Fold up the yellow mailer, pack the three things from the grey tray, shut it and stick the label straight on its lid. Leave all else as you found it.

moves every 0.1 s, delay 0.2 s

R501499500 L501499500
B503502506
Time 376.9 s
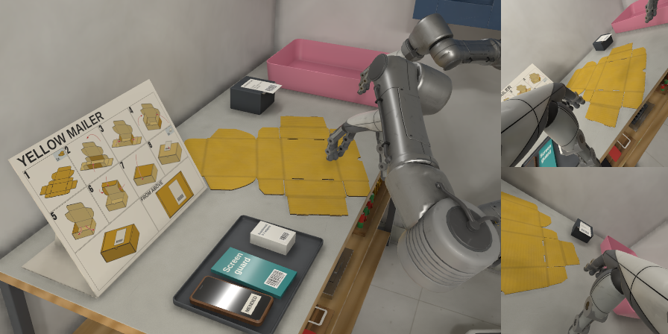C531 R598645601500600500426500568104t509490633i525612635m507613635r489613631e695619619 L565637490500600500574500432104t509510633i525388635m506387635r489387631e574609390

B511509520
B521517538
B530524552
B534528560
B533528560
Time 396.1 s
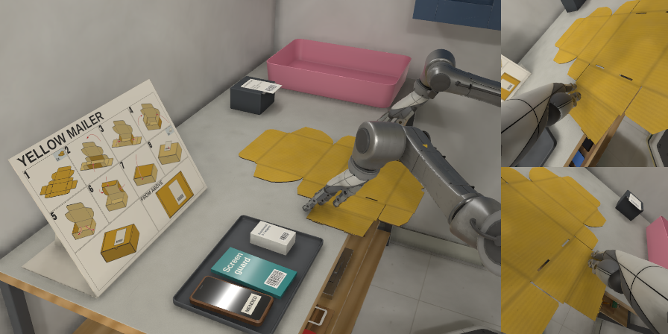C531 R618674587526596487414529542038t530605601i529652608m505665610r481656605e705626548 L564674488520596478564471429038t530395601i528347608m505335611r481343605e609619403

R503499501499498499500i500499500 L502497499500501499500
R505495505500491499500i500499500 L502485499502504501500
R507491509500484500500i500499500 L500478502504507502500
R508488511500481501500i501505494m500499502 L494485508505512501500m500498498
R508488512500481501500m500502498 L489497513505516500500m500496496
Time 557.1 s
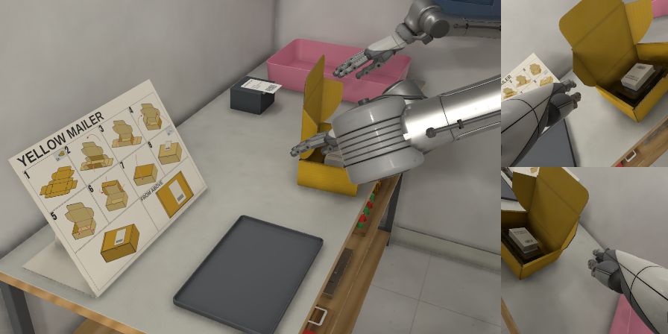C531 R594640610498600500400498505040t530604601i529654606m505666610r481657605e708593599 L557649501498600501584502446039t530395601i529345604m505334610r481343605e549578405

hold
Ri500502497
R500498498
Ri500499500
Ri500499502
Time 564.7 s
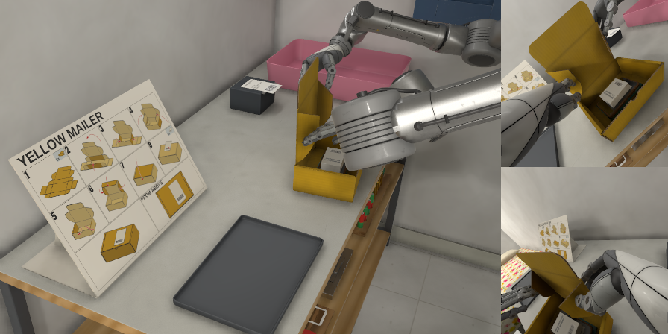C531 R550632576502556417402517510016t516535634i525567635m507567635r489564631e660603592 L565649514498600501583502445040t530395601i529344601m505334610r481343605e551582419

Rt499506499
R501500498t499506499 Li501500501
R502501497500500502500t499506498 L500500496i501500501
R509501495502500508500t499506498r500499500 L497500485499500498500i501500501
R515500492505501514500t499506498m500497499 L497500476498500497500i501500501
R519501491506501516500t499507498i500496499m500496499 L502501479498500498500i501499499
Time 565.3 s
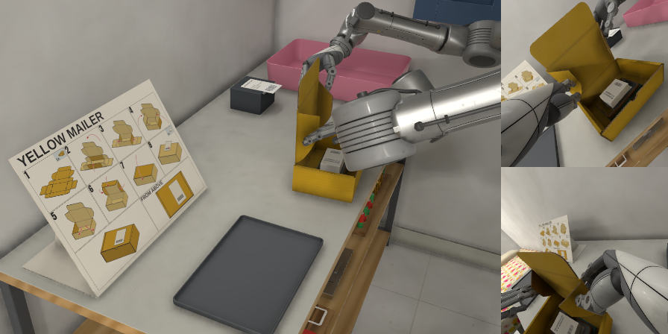C531 R551633575499557418401512510015t516535634i524567635m507566635r489563631e662604591 L564649512499600501583501445040t530395601i530344603m505334610r481343605e550581417

R520502491506500517500t499508498i500495499r500499500 L508504489499500499500i500500501
R519504492506499517500t499509498i500494499 L510506495499500499500e501502502
R518506493505499517500t499509497i499493498r500499500 L510507497i500501502
R517507493505500517500t499510497i499492497m499496498r500499500 L509507497i501500499
R517509493506500517500t499510497i499490497r500498499 L509508496499500499500i502500500
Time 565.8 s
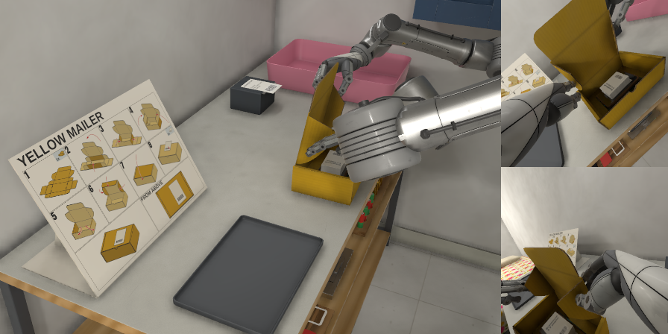C531 R560634572480563424402481509012t516537634i525567636m507565635r489562631e679613586 L567651506502600499583498445040t530395601i528344604m505334610r481343605e551582413

R517510492506500517500t499510497m499495498 L508509496i502501501
R516512493506500517500t499511497i498489497 L507509496i502500499
R515513494506500517500t499511496 L507509497
R514514494506500517500t499512496i498489496m500495498 L506510497500501499500
R514516494506499516500t498512496i499488496 L506511498
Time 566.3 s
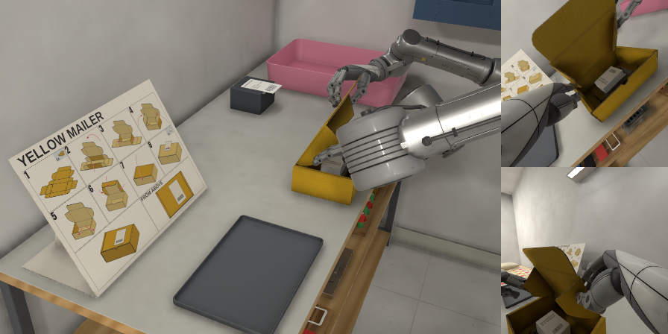C531 R568640570458560432415448506007t517541633i525565635m506563634r489560630e691623575 L572657504503600498584496445038t530395601i529348608m505334610r481343605e553587413

R512515494505499515500t498512496i499488496m500495498 L504508495499501499500i502497495
R507510496503500509500t498513496i498487496 L500499486499502499500i501497494e496494489
R502505498501500503500t498514495i498487495m500494498r500499500 L498488478500504499500i501496494e491484479
Rt498515495i498486495 L501471477499506498500i501497494e488474481
Rt498516494i498486495m500493498 L507457481497507497500i500498497e486467486
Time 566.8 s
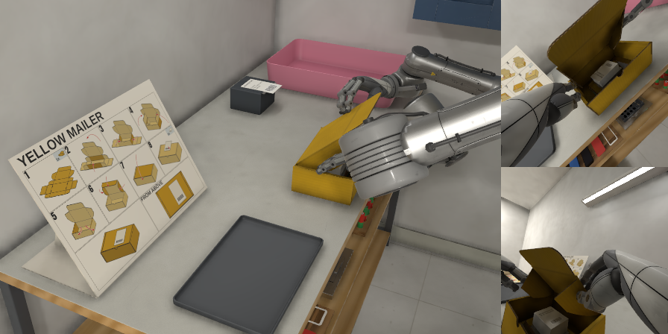C531 R571644568448556435425433503005t517542633i525564635m506562634r489560630e694629565 L573658499504600497582495443039t530395601i529346605m505334610r481343605e552586408

Rt498517493i497486494r500499500 L510451487496508496500i499500501e485462493
Rt498519492i497485494m500493497 L513451493496510496500i499502503e486460499
Rt498520492i497485494r500498500 L515453502496513496500i499501502e487458507
Rt498520491i498485494m499493497 L517455509495515496500
Rt498521491i498484494m499492497r500498499 L518459515495516496500
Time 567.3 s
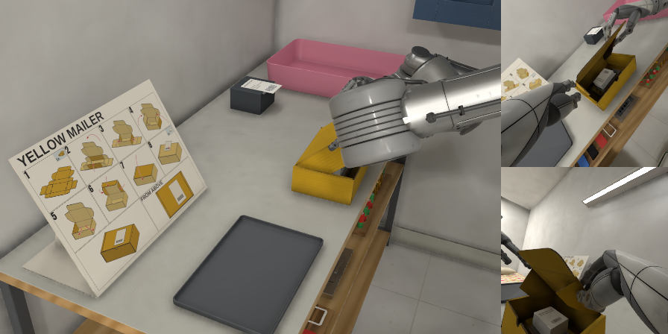C531 R571644568448556435425433502002t517543633i525562634m507561634r489558630e694629565 L578634494509599491570487430040t530395601i529345604m505334610r481343605e545567405

Rt498521490r500498499 L519464521496514497500
Rt498521491 L519477532498509498500
Rt498521491 L518489541499505499500e505490548
Rt498521491 L518498547e509497552
Rt497521491 L518500549e512503550
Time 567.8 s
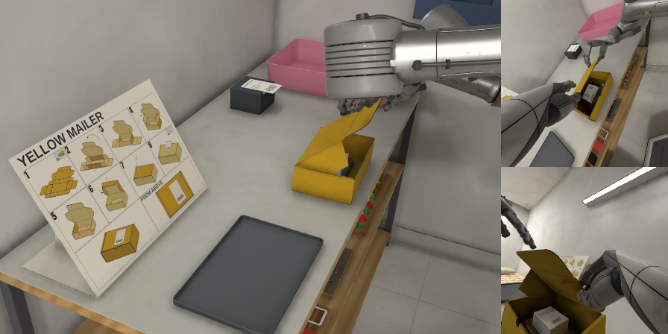C531 R571644568448556435425433503000t518544633i526560634m506559633r489556629e694629565 L587620507511598483554479419040t530395601i529345604m505334610r481343605e544554423

Rt497521491i496486494 L518503547e515505548
Rt497521491 L516503541
Rt497521491 L510502525
Rt497521490 L504501510
Rt496521490 L500500501
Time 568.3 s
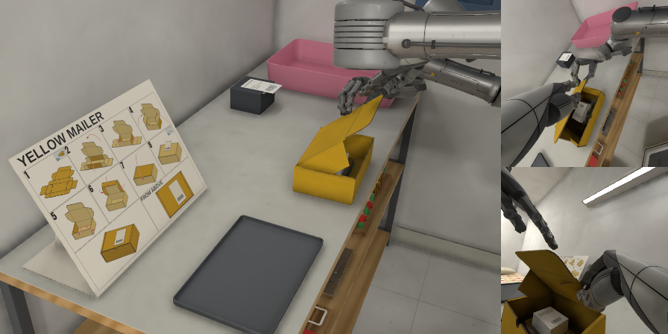C531 R571644568448556435426433503000t518544633i524560634m506559634r489556629e694629565 L595621530511598482554479418040t530395601i529345604m505334610r481343605e550555446

Rt496521490
Rt496521491
Rt496521491
Rt495521491 L502501498
Rt495521491 L505505492500502500500
Rt495521491 L509510486500504500500
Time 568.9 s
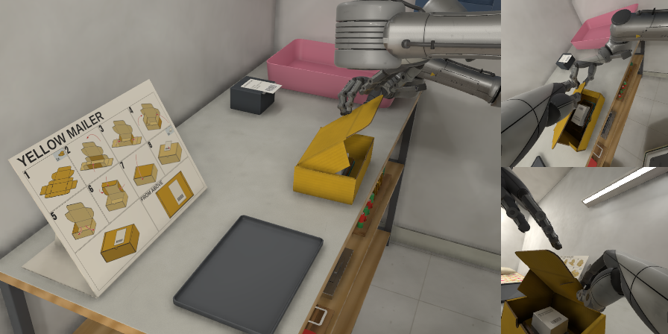C531 R571644568448556435426433503000t518544633i524560634m506559634r489556629e694629565 L595622530511598483554480418040t530395601i529345604m505334610r481343605e550555446

Rt495521490 L511514484501504500500
Rt494521490 L513516487502502501500
Rt494521491 L512518491503501502500
Rt494522490i498485493 L511520494503500502500
Rt494522490 L509522495503500501500m500502503
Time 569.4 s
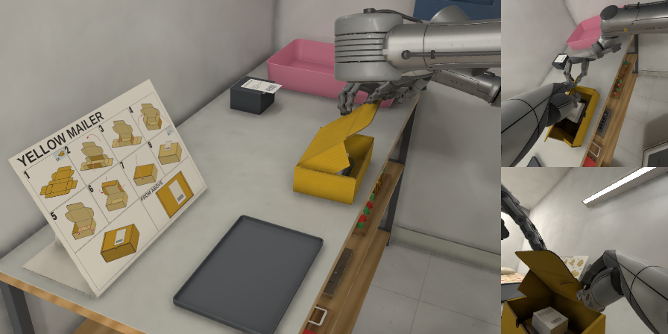C531 R571644568448556435425433502000t517543633i524559634m506559633r489556629e694629565 L600628525509598484550482416040t530395601i529345604m505333608r481343605e550562443

Rt494523490i498486494 L506522496503500501500m501503504
Rt494524490i498487495 L503522497503500501500m501505506e504516497
Rt494525489i499488495m500494498 L502520498502500501500m501506508
Rt494526488i499490495 L501515499i498500500m500507508
Rt494527488 L499510499m500506507
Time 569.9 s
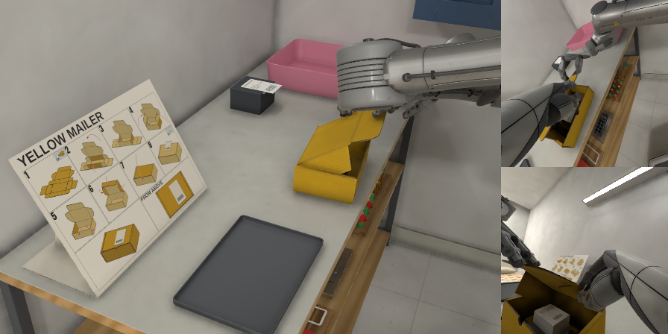C531 R571645568448556435425434502000t517541634i524556633m506559634r489556629e693629565 L603639524505600493550491414041t530395601i531346605m505330605r481343605e553572442

Rt494527488i498492497 L498506499498499499500m499506507
Rt493527488i498493497 Li496498498m499508509
Rt493527488 Li495497497m499509510
Rt493527487 Lm499510511
Rt493527487i499492496 L500503499496498498500i495496496
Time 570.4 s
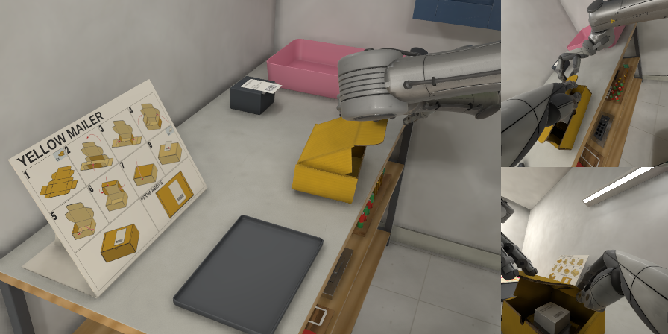C531 R571645568448556435425434502000t517541634i524555633m506559634r489556629e693629565 L603641525503600494550493414040t530395601i531347607m505331606r481343605e553574442

Rt493527487 L508503501495494497500i494496495
Rt493527488 L514504502494490496500i494497496m500510511
Rt493528488i499493497 L513510501495492497500i495496495m501511512
Rt493529487i499495498 L508516498498497499500i501499499m500511512
Rt493529487m499492496 L502519498500499500500i503501501
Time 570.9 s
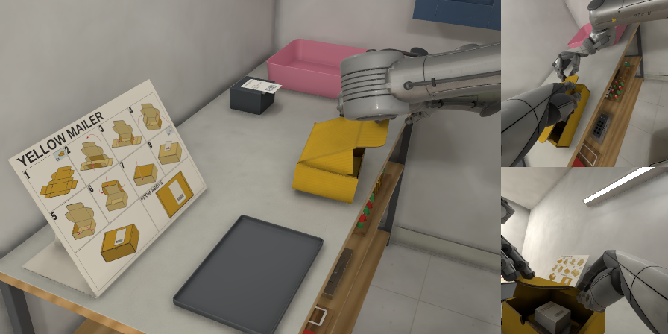C531 R571645568448556435425433502001t517540634i524554632m507559634r489556629e693629565 L607641526506599492556490418041t530395601i525344604m505332607r481343605e556577446

Rt493530487i499497499 L498520500500499500500i503502502m500512513e504509499
Rt492530487 L496519502i502501501m500513514e503507500
Rt492530487 L494518503499500499500e502506499
Rt492529487m500491496 L493513503
Rt492528487m500491495 L493509503m499509508
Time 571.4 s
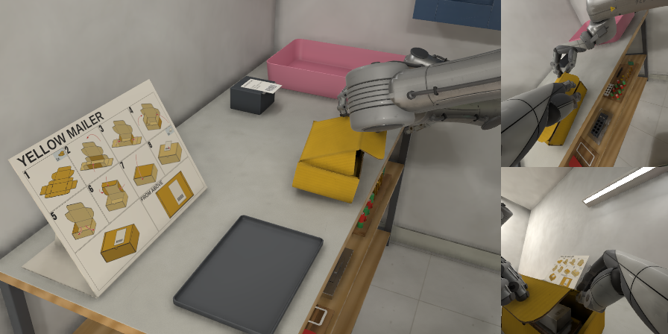C531 R571645568448556435426433502001t517540634i524554633m506560635r489556629e693630565 L607650527504600494557493418038t530395601i528345604m505337613r481343605e558582446

Rt492527487i499494497 L495505501
Rt492528487i499492496m499492496 L497503500m499499499
Rt492528488 Lm500490490r500502502
Rt492527488i499492497 Lm500491491
Rt492528487 L499501499m500492492r500503503
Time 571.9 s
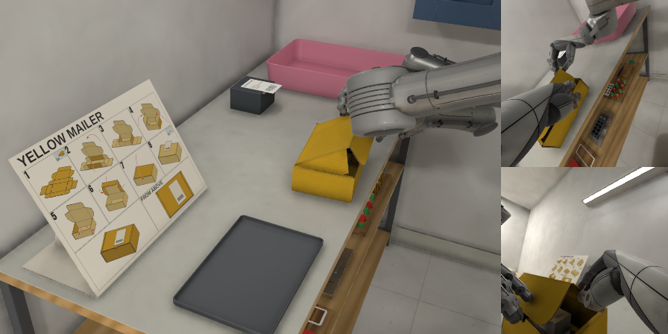C531 R571644569448556435425434502000t517541633i524556633m506559634r489556629e693629565 L604653528504600494557493418036t530395601i529345604m504342618r481342603e558582445

Rt492528487
Rt492528487m500491496 L497502499r499503503
Rt492528487 L491504500499502499500r499503503
Rt492528487 L485506501499504499500r498503504
Rt492528487i498493497m499492496 L484506502r498503504
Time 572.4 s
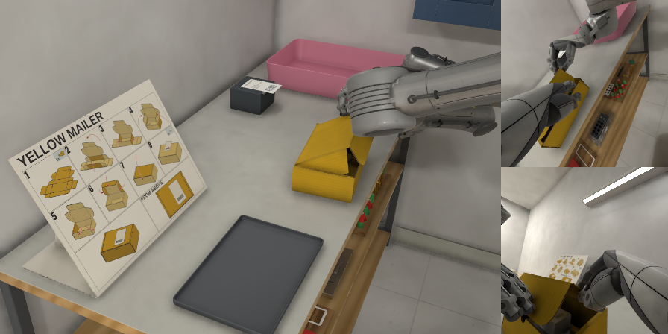C531 R571644569448556435425434502000t517541634i525556633m507558634r489556629e693629565 L604653529504600494557493418040t530395601i529345604m504334610r482343604e558582445

Rt492528487 L487504502
Rt492528487i499492497m499493497 L490502502r498500500
Rt492527487i499491496 L491501502
Rt492527487 Lr497499499
Rt492527487 Lr497498498
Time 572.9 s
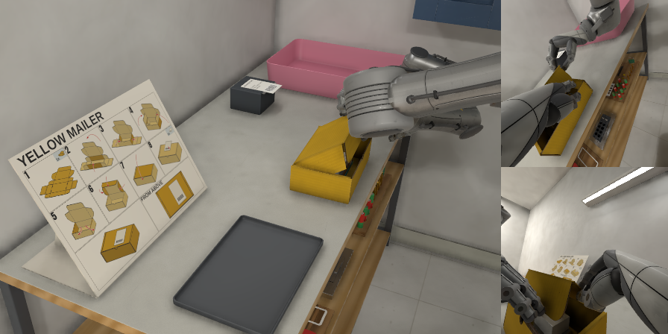C531 R571644569448556435425434503000t517542633i525557634m507558634r489556629e693629565 L597655530504600494554493416040t530395601i529345604m504334610r482346609e557581443

Rt491527488
Rt491527488
Rt491527488 Lr497499498
Rt491527488 L497495497499502499500e495490499
Rt491527487 L494489493499505499500r497498497e491483495
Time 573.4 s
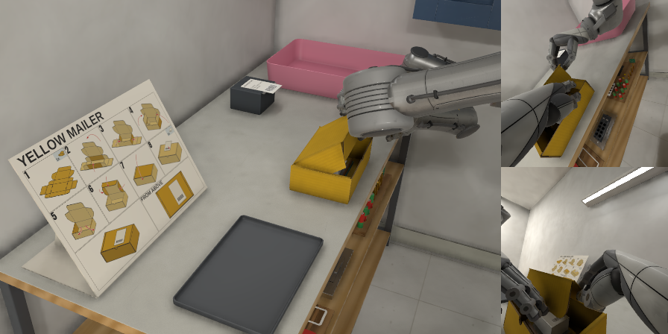C531 R571644569448556435425434503000t517542633i524557634m507558634r489556629e693629565 L597656530504600494554493416040t530395601i529345604m504334610r481345608e557581443

R503502497502499503500t491527487 L495492492500505500500r497497496
R506507496504499508500t491527487m499493496 L499502494500502500500
R509511495505500511500t491526487 L503510496
R509513495506500513500t491526488 L504512498
R509515495506500514500t491526488m500492496 L505511498r498497496
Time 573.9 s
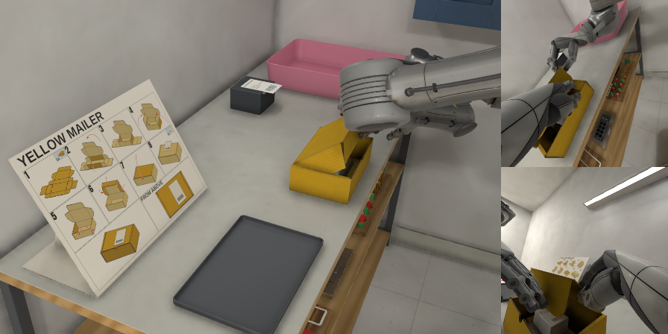C531 R572646568443553437432427500000t517543633i525558634m506558634r489556629e693631561 L597656528504600492548491413040t530395601i529345604m504334610r481346607e555579441

R508515495506500513500t491525488 L505508497
R505511496505500509500t491525488i498489496 L506495493
R503506498t491525488 L505477489500499500500e493487498
Rt491526488 L495468484498499499500e486475492
Rt491526488 L481470478496500498500r499497498e481469482
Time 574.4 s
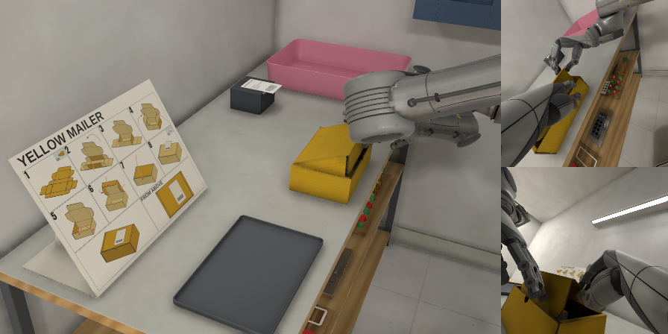C531 R575651567433546441447415494000t517543633i525558634m507558634r489556629e691635554 L600657526504600492549491413040t530395601i529345604m504334610r481345606e555580440

Rt491526488 L473473476496500498500r501500501e480467475
Rt491526488 L470475476496500498500e481465473
Rt491526488 L470487484496500498500r502502502
Rt491526488 L470503495
Rt491526488 L479512500
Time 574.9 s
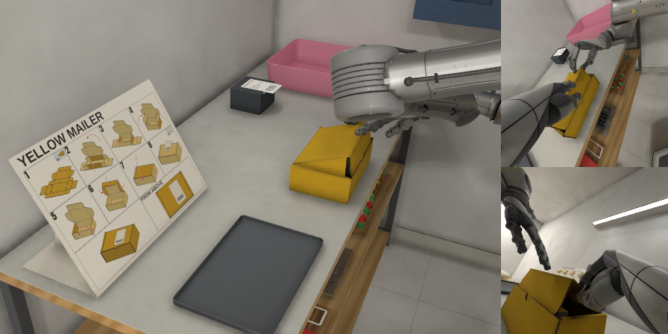C531 R575651567433546441447415494000t517543633i524558634m507558634r489556629e691635554 L589643515507599487549485414040t530395601i529345604m504334610r480343605e547565428

Rt491526488 L493511499
Rt491526488 L502507498
Rt491526488
Rt491526488 L501500499
Rt491526488
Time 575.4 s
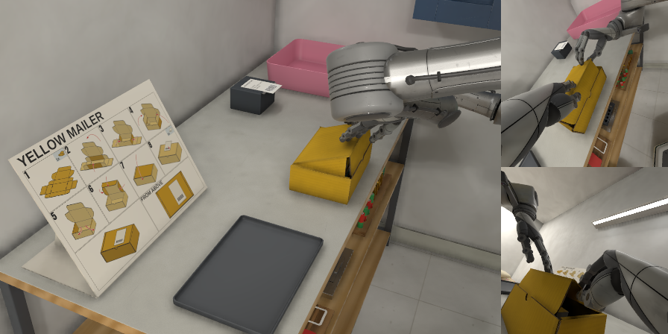C531 R575651567433546441447415494000t517543633i524558634m507558634r489556629e691635554 L583648514508599485549483414040t530395601i528345604m504334610r481344605e547567426

Rt497522491i499490497m499493497
Rt496511496i499496498m500497498
Rt500500499i499500500m500501500 Li501501501
Rt500500499i500501500r500501500
Rt500500499m500501500
R500500498t500501500i500500499m500501500r500502500
Rt500501500i500501500m500501500r500503500
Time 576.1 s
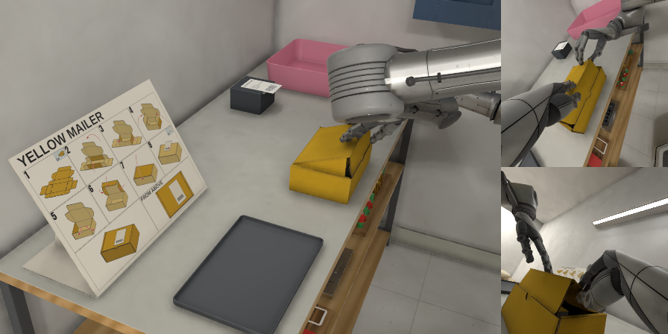C531 R575651567434546441447416494005t517539634i525560635m507560634r489556629e691635554 L583648514508599485549483414040t530395601i529345604m504334610r481344605e547567426

Rt500497500i500505500m500506500r500508501
Rt499494500i500509500m500508500r500510501
Rt499494500i500508500r500508501
Rt499495500i500503501m500503501
Rr500502501
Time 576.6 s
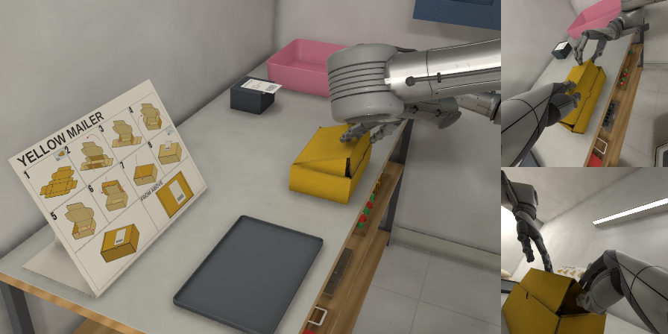C531 R575652567434547441447416493019t516533634i525569635m507568634r489567630e691635554 L582648514508599486549483414039t530395601i529345604m504334610r481344605e547567426

hold
hold
R504498506507500497500i500501500m499501500r500501500
R508496514513500494500t500500501
R512494521517500493500t500501501r500501500
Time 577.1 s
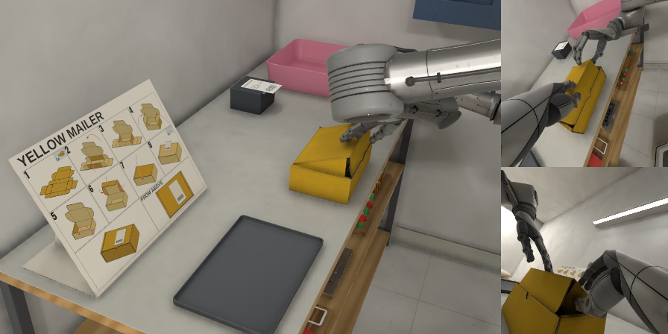C531 R575652567434547442446416493022t515530634i525569636m507569635r489569631e692634555 L583648514508599486549483414039t530395601i529345604m504334610r481344605e547567426

R515491524517499492500
R515486526516500493500
R514482523514500494500 L501501498
R509487513509500496500 L502507496500501500500
R504494504 L504515493500502500500
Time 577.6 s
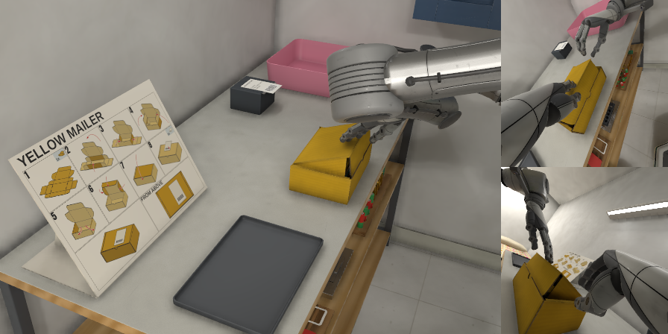C531 R581648580441570459437429470023t515531635i525570636m506570635r489570631e700627568 L583648514508599485549483414039t530395601i529345604m504334610r481344605e547567426

L504519493m501500500
L505520495i500501502
R500499499 L505520496m500501501e504512502
L506520496
L504517497i500500499m500503503
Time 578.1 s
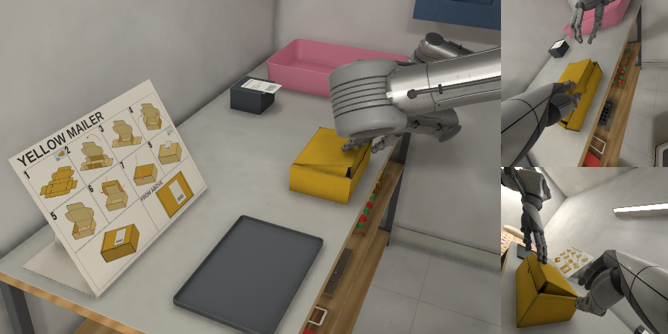C531 R583646583443573462435432466023t515531635i525570636m506570635r489570631e701626569 L585657512508599486547484413041t530395601i529345605m505332607r481344605e549574425

L504514497m501504504
L502508498m501504505
Lm501504505
hold
Lm502506507
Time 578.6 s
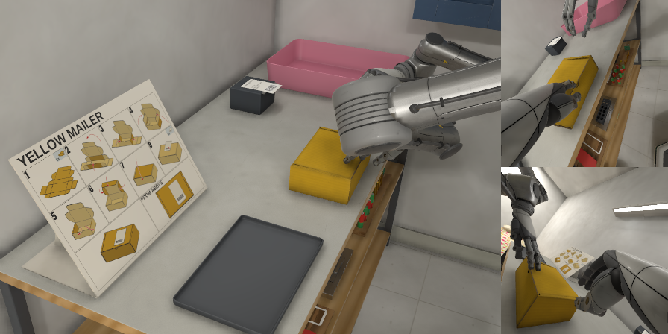C531 R583646583443573462435432466023t515531635i525570636m506570635r489570631e701626569 L586662512506599487548486413042t530395601i529345604m504330605r481343605e550579424

Lm502508510
Lm502509511
R498499501500501500500i500501500m500501500r500501500 L501500498m502509511
R487498514501508500500e493498504 L499485497497501498500
R475498528501515499500t500500499r500501500e486499505 L495470496497503498500m502510511
R469497535501519499500 L483471491499507499500
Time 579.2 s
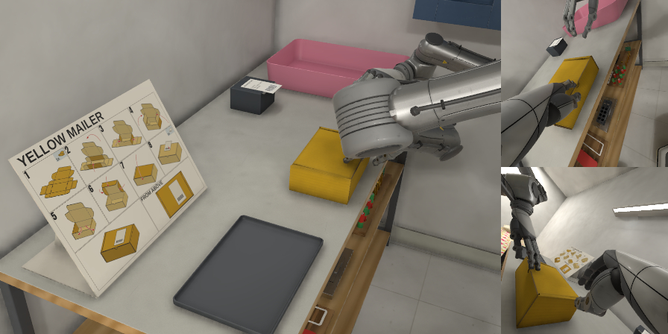C531 R581646585442573465434432469023t515531635i525571636m506571635r489571631e700626570 L586660512507599487547486413039t530395601i529345604m505335611r481343605e550578424

R468497536501520499500 L471483484501510500500m499497497
R468496535502520499500 L461493478502513500500m499494494
R467495535502520499500 L457498477503515500500m499495494e491473464
R467496536502520499500 L455501477504515500500e494475468
R467497537502521499500 L456501478504515500500e496476472
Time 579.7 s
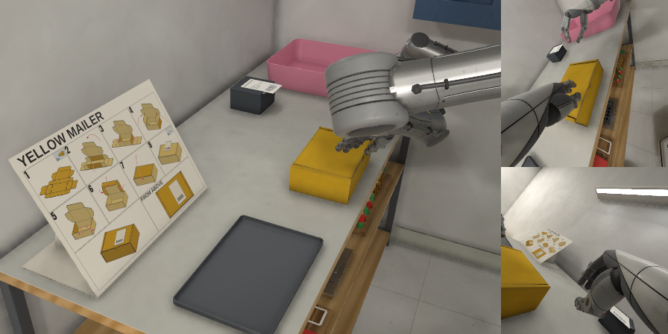C531 R563645605435575487425434492023t515531634i525571636m506571635r489571631e689626571 L570652504504599488530487405039t530395601i529345604m505335611r481343605e544563410

R467497537502521499500 L456501477504515501500e497475476
R467497536503521499500 L456501476504515501500
R466497536503520499500 L456501477504515501500
R466497535502520500500 L459500479504514500500
R467502533502519499500 L474500486502509500500
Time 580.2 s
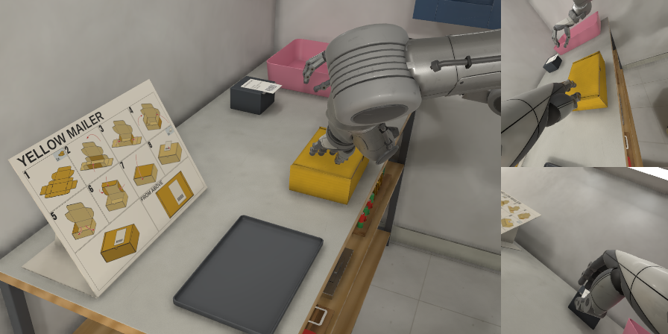C531 R547644624436576509425436514023t515531634i525571636m506571635r489571631e667627566 L549653493500600494505494400039t530395601i529345604m505335610r481343605e543549399

R470509529502517499500
R475521521502511499500 L501499499500500500500
R480530513
R489524507501503500500
R497511503
